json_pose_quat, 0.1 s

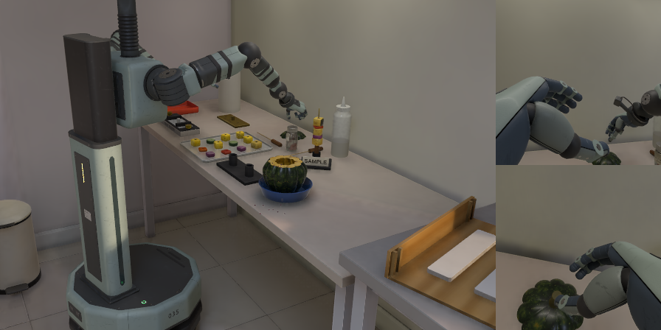R 719 -180 91, 30 43 -85, 82 -57 0, 34, tips 13 16 105, 20 63 105, 5 62 105, -8 34 56. L 516 50 239, 23 -90 -36, -85 0 -52, 62, tips 12 -2 104, 18 -77 105, 3 -76 105, -10 -77 102. Base. Camera -942 -1620 747, 64 67 -37, 72 -69 1
{"right": {"position": [0.719, -0.180, 0.091], "rotation": [0.127, -0.853, -0.444, -0.243], "gripper": 0.034, "thumb": [0.013, 0.016, 0.105], "index": [0.020, 0.063, 0.105], "middle": [0.005, 0.062, 0.105], "ring": [-0.008, 0.034, 0.056]}, "left": {"position": [0.516, 0.050, 0.239], "rotation": [0.201, 0.473, -0.677, 0.528], "gripper": 0.062, "thumb": [0.012, -0.002, 0.104], "index": [0.018, -0.077, 0.105], "middle": [0.003, -0.076, 0.105], "ring": [-0.010, -0.077, 0.102]}, "base": [0.000, 0.000, 0.000]}

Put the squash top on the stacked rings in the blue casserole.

{"right": {"position": [0.725, -0.171, 0.069], "thumb": [0.012, 0.016, 0.105]}, "left": {"position": [0.516, 0.049, 0.239], "gripper": 0.063, "thumb": [0.013, -0.002, 0.104], "middle": [0.003, -0.077, 0.105]}}
